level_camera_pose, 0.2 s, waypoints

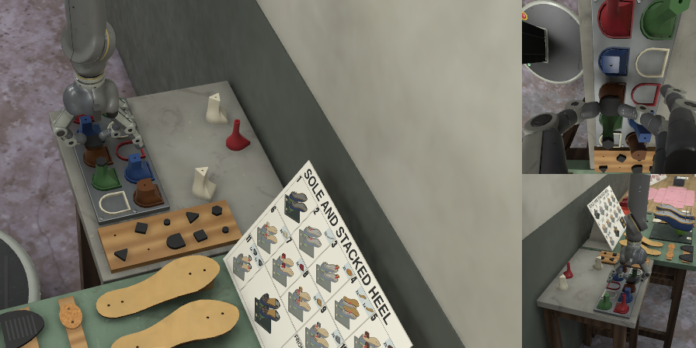R -205 1364 1287, 0 100 0, 94 0 35, 27, tips 0 -26 158, 30 95 176, 0 24 160, -30 96 176. Base. Camera 1437, 9 74 67, 99 -12 0
R449841572500600500594500535027t500500500i500500500m500500500r500500500 B500500500

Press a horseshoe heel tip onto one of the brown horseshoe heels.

R449842572500600500594500535012t500505498m500492497
